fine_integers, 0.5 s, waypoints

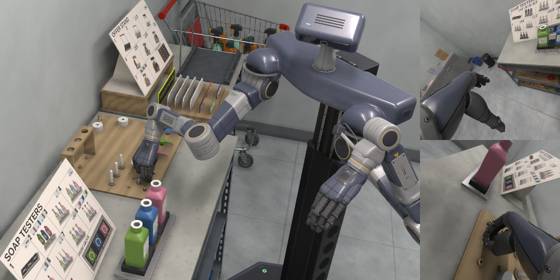R 418 -374 30, 0 0 -100, 84 54 0, 2, tips 15 37 124, 24 54 126, 7 54 125, -10 40 63, -21 39 57. L 349 351 381, 0 0 -100, -100 0 0, 96, tips 15 12 123, 21 -106 124, 4 -106 125, -13 -107 122, -28 -104 102. Base. Camera 1238 943 1286, -52 -63 -57, -80 60 6
41754,-37402,3039,-14994,-27588,-1,169,1517,3736,12391,2418,5388,12552,650,5423,12542,-982,3996,6285,-2126,3945,5653,34875,35081,38059,22191,-22184,-7,9600,1503,1199,12309,2110,-10565,12424,399,-10619,12530,-1255,-10691,12154,-2815,-10436,10223,0,0,0

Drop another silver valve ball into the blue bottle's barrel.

41997,-37228,4300,-14991,-27585,2,0,1593,4282,12267,2297,4968,12435,560,5021,12333,-972,4098,5842,-2094,4027,5254,34866,35078,38065,22186,-22178,-8,9600,1503,1199,12309,2110,-10565,12424,399,-10618,12530,-1255,-10691,12154,-2815,-10436,10223,7,0,0
